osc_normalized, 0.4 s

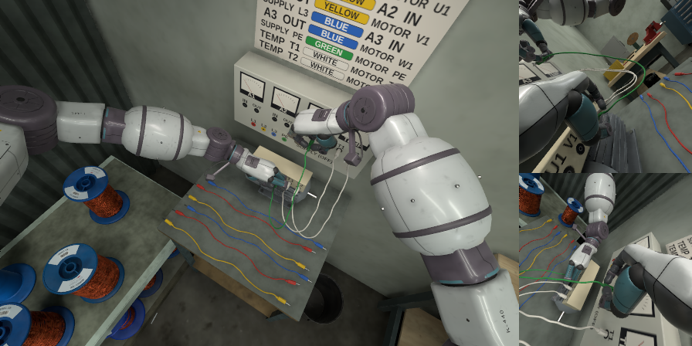R 794 -61 346, 26 -8 -96, 4 100 -7, 0, tips 24 44 134, 27 70 136, 9 54 83. L 754 -17 135, 26 -55 -79, 1 82 -57, 3, tips 24 -41 133, 27 -75 136, 9 -54 86. Base. Camera 336 -116 879, 49 20 -85, 49 -87 8

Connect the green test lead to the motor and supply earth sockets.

[0.000, 0.000, 0.000, 0.000, 0.000, 0.000, 1.00, 0.000, 0.000, 0.000, 0.000, 0.000, 0.000, 0.000, 0.000, 0.000, 0.000, 0.002, -0.002, 0.000, 0.000, 0.000, 0.98, 0.000, -0.012, 0.000, 0.000, 0.019, 0.000, -0.006, -0.006, 0.026, 0.000, 0.000, 0.000]
